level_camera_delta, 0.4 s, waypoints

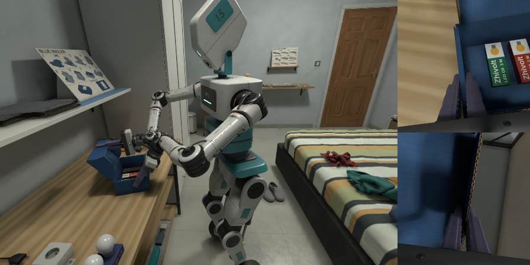R -517 415 869, -97 6 -25, -6 -100 -2, 8. L -322 564 768, -56 82 -14, -23 0 97, 9. Base. Camera 616, -1 37 93, 100 3 0

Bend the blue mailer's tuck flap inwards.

R500504501500501499516 L500501501500500500491
